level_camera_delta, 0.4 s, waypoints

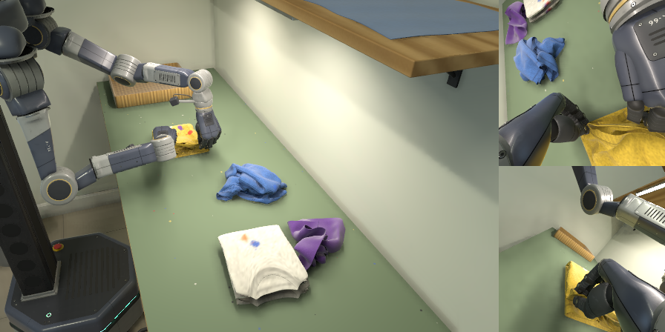R -302 742 1214, -10 85 52, -16 -53 84, 0, tips 15 33 124, 22 48 125, 4 48 126, -12 47 122, -28 49 109. L -164 743 1243, -23 89 39, -48 -45 75, 0, tips 15 -42 126, 21 -56 126, 4 -53 127, -12 -47 122, -28 -49 109. Base. Camera 1563, 1 56 83, 100 -1 0

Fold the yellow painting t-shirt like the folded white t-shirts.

R500501499501500500500t502518494i499491496m500494497r500500500l500500500 L501500499500501501500t502479492i499513495m501509496r500500500l500500500
